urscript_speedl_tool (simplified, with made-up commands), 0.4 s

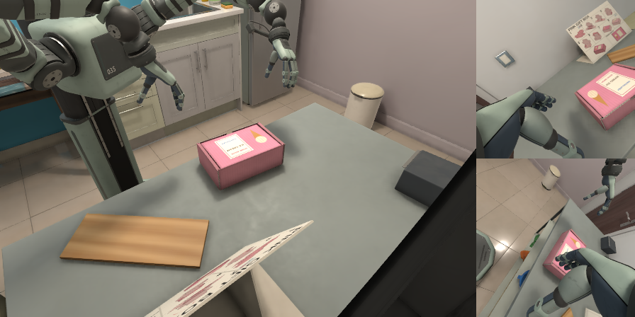R -219 349 647, -29 95 -14, 90 32 29, 81, tips 13 -10 103, 18 89 104, 3 90 105, -11 90 102. L 110 360 795, -23 95 -21, -52 7 85, 81, tips 12 10 103, 18 -89 104, 3 -89 105, -11 -90 102. Base. Camera 1379, -2 65 76, 100 3 0

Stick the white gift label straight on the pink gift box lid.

halt
